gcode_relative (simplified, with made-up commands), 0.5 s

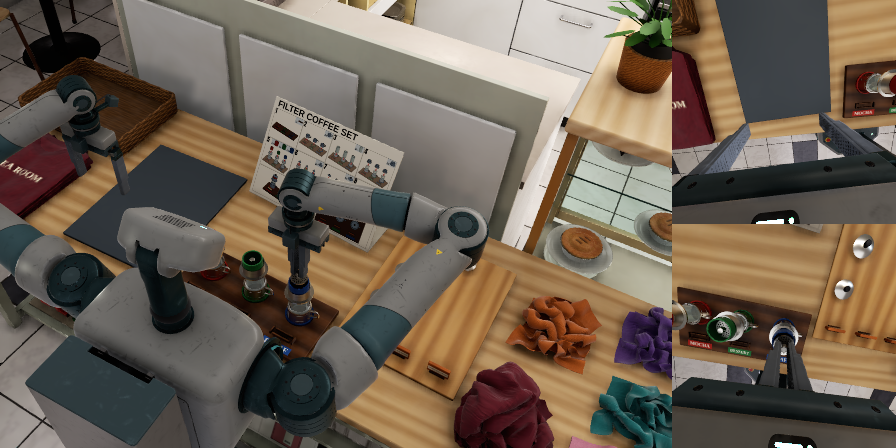R 437 -19 196, 0 0 -100, 0 -100 0, 12. L 423 543 236, 0 0 -100, 0 -100 0, 128. Base. Camera -388 -498 1381, 62 29 -73, 46 -89 3

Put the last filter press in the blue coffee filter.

T1 G91 G1 X0.1 Y0.4 Z-20.5 A0.0 B0.0 C0.0 S0.0
